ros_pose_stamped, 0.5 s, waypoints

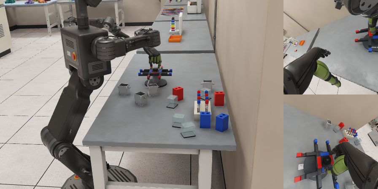R 491 19 977, 0 0 -100, 24 -97 0, 31, tips 14 15 125, 15 79 126, 6 44 73, -10 40 63, -22 40 57. L 422 276 1048, 0 0 -100, -100 0 0, 96, tips 15 12 123, 21 -106 124, 4 -106 125, -13 -107 122, -28 -104 102. Base. Camera -639 -1641 1606, 48 79 -38, 84 -54 -5
right_pose: {position: {x: 0.4909, y: 0.0186, z: 0.9770}, orientation: {x: -0.993, y: -0.121, z: 0.000, w: 0.001}}
right_gripper: {position: 0.0310}
right_thumb: {thumb_x: 0.0144, thumb_y: 0.0153, thumb_z: 0.1246}
right_index: {index_x: 0.0147, index_y: 0.0789, index_z: 0.1258}
right_middle: {middle_x: 0.0059, middle_y: 0.0437, middle_z: 0.0731}
right_ring: {ring_x: -0.0098, ring_y: 0.0405, ring_z: 0.0631}
right_little: {little_x: -0.0219, little_y: 0.0398, little_z: 0.0572}
left_pose: {position: {x: 0.4216, y: 0.2755, z: 1.0478}, orientation: {x: 0.707, y: -0.707, z: 0.000, w: 0.002}}
left_gripper: {position: 0.0960}
left_thumb: {thumb_x: 0.0151, thumb_y: 0.0120, thumb_z: 0.1231}
left_index: {index_x: 0.0211, index_y: -0.1057, index_z: 0.1242}
left_middle: {middle_x: 0.0040, middle_y: -0.1062, middle_z: 0.1253}
left_ring: {ring_x: -0.0125, ring_y: -0.1069, ring_z: 0.1215}
left_little: {little_x: -0.0281, little_y: -0.1044, little_z: 0.1022}
base: {forward: 0.0000, left: 0.0000, turn_left: 0.000}

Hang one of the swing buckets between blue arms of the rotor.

right_pose: {position: {x: 0.4907, y: 0.0179, z: 0.9808}, orientation: {x: -0.993, y: -0.121, z: 0.001, w: 0.001}}
right_gripper: {position: 0.0408}
right_thumb: {thumb_x: 0.0147, thumb_y: 0.0067, thumb_z: 0.1254}
right_index: {index_x: 0.0158, index_y: 0.0889, index_z: 0.1265}
right_middle: {middle_x: 0.0053, middle_y: 0.0467, middle_z: 0.0900}
right_ring: {ring_x: -0.0098, ring_y: 0.0404, ring_z: 0.0659}
right_little: {little_x: -0.0207, little_y: 0.0396, little_z: 0.0590}
left_pose: {position: {x: 0.4217, y: 0.2755, z: 1.0478}, orientation: {x: 0.707, y: -0.707, z: 0.001, w: 0.002}}
base: {forward: 0.0001, left: 0.0000, turn_left: 0.000}
